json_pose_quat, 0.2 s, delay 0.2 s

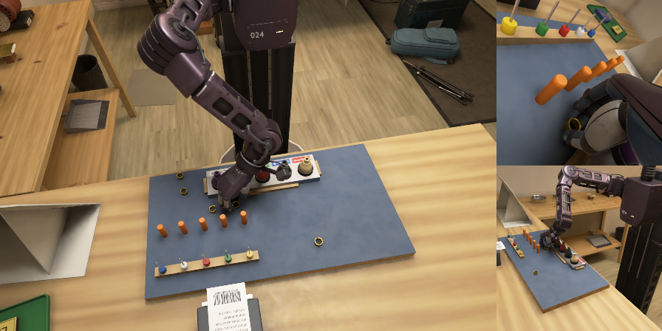R 525 -158 35, 1 -2 -100, 40 -92 2, 11, tips 12 26 104, 20 50 105, 5 49 105, -8 34 53, -18 33 48. Base. Camera 914 -144 719, -59 4 -81, 15 99 -6
{"arm": {"position": [0.525, -0.158, 0.035], "rotation": [0.012, 0.979, 0.204, 0.002], "gripper": 0.011, "thumb": [0.012, 0.026, 0.104], "index": [0.020, 0.050, 0.105], "middle": [0.005, 0.049, 0.105], "ring": [-0.008, 0.034, 0.053], "little": [-0.018, 0.033, 0.048]}, "base": [0.000, 0.000, 0.000]}

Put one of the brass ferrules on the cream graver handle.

{"arm": {"position": [0.523, -0.150, 0.058], "rotation": [0.011, 0.970, 0.243, 0.001], "gripper": 0.000, "thumb": [0.014, 0.039, 0.100], "index": [0.019, 0.044, 0.103], "middle": [0.005, 0.044, 0.103], "ring": [-0.008, 0.034, 0.050], "little": [-0.017, 0.033, 0.045]}}
